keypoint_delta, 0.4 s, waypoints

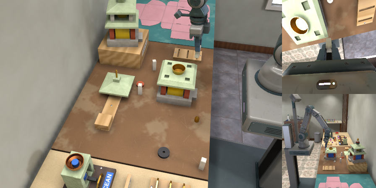R 248 660 919, 14 99 -5, 38 -1 93, 17. Base. Camera 873, 0 72 69, 100 0 0

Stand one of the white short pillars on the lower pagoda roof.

R468500467509501510494501499 B500500500
